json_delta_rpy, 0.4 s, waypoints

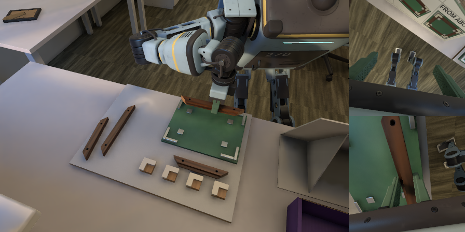R 379 -326 65, -1 -3 -100, -95 30 0, 25. L 427 67 257, 0 0 -100, 0 -100 0, 110. Base. Camera 887 -452 628, -64 -2 -77, -1 100 -2

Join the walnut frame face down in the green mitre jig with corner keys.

{"right": {"position": {"x": -2.0, "y": 6.1, "z": -12.0}, "rotation": {"roll": 0.0, "pitch": 0.0, "yaw": -2.5}, "grip": 0.01}, "left": {"position": {"x": 0.0, "y": -0.4, "z": -0.4}}, "base": {"forward": -0.1, "left": -0.1, "turn_left": 0.0}}
